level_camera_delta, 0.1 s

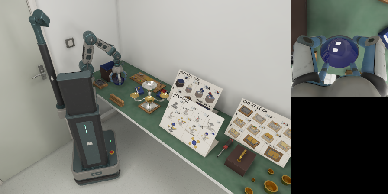R -262 1115 1703, 0 100 0, 26 0 -96, 110, tips 0 -64 157, 64 0 157, 0 65 157, -65 0 157. Base. Camera 2001, 0 62 79, 100 0 0

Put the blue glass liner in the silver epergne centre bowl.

R522468478500500500485t500513499i481500499m500480499r520500499 B500500500
